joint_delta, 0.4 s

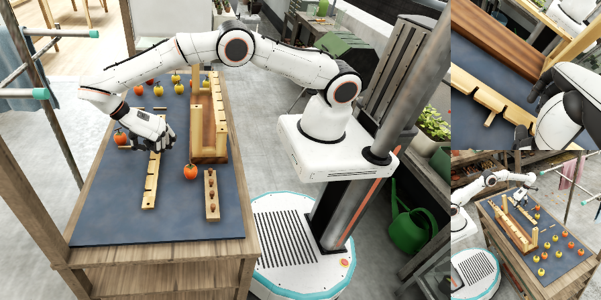R joints 1 65 50 -47 127 136, 653 -46 849, 0 -5 -100, -100 3 0, 31, tips 23 31 157, 23 103 159, 9 62 106, -14 57 94, -30 55 84. Torso joints 541. Base. Camera 536 713 1484, -14 -75 -64, -99 14 6

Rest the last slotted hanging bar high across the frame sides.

R500527492521470524497t500502499i500498498m500500499r500501499l500500500
